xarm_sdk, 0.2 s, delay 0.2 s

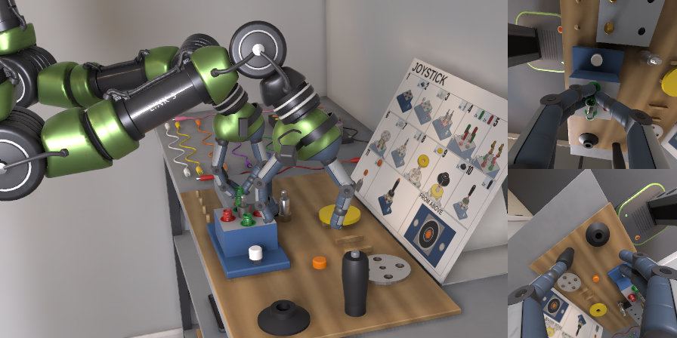R 519 -279 181, -7 3 -100, -86 50 7, 76, tips 0 -47 146, 12 46 147, -12 46 147. L 484 -4 114, -8 -7 -99, 100 0 -8, 4, tips 0 12 145, 12 -4 145, -12 -14 147. Base. Camera 272 -1111 601, 20 91 -37, 97 -23 -6
right.set_servo_cartesian([519.0, -279.2, 180.9, 175.8, -0.1, -120.2])
right.set_gripper_position(515)
right.move_thumb(0.0, -47.3, 145.6)
right.move_index(11.5, 46.2, 146.7)
right.move_middle(-11.5, 46.3, 146.5)
left.set_servo_cartesian([484.1, -3.7, 114.3, -175.5, 3.9, 90.2])
left.set_gripper_position(26)
left.move_thumb(0.0, 12.0, 144.8)
left.move_index(11.5, -3.9, 144.9)
left.move_middle(-11.5, -14.0, 146.7)
base.move(0.0, 0.0, 0.0)

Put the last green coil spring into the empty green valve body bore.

right.set_servo_cartesian([519.0, -279.4, 180.9, 175.8, -0.1, -120.3])
right.set_gripper_position(518)
right.move_thumb(0.0, -47.6, 145.4)
right.move_index(11.5, 46.6, 146.5)
right.move_middle(-11.5, 46.4, 146.5)
left.set_servo_cartesian([483.6, -3.1, 103.2, -175.9, 4.2, 90.1])
left.set_gripper_position(0)
left.move_thumb(0.0, 7.7, 143.2)
left.move_index(11.5, -3.6, 144.7)
left.move_middle(-11.5, -7.2, 144.5)
base.move(0.2, 0.0, 0.0)
